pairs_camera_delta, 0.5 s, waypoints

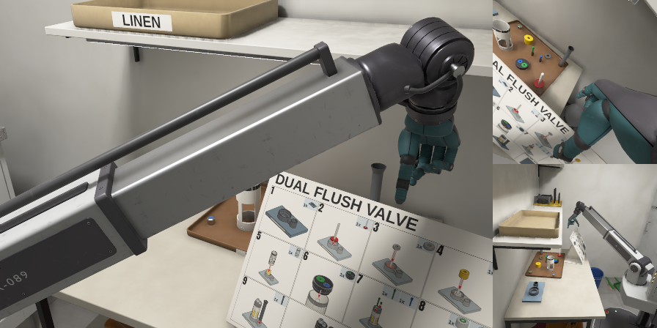R 252 36 730, -12 97 23, 49 -15 86, 66, tips 15 -9 122, 19 103 119, 6 40 93, -9 32 78, -18 32 70. Base. Camera 661, -1 -90 -44

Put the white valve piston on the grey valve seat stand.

position x=-5 y=-5 z=+7 rotation rx=+2.7 ry=+7.3 rz=+3.9 grip=-13 thumb thumb_x=+0 thumb_y=+9 thumb_z=+0 index index_x=-3 index_y=-7 index_z=+2 middle middle_x=+1 middle_y=-4 middle_z=-6 ring ring_x=+0 ring_y=+0 ring_z=-1 little little_x=+0 little_y=+0 little_z=+0 | base forward=+0 left=+0 turn_left=+0.0
